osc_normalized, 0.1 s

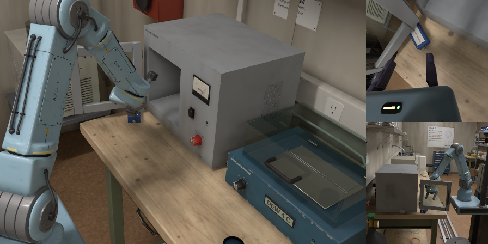R 493 319 986, 38 58 -72, 68 -70 -20, 70. Camera -26 -685 1646, 48 70 -53, 84 -55 4

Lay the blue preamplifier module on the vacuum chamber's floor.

[0.054, 0.019, 0.012, 0.007, -0.129, 0.146, -0.94]
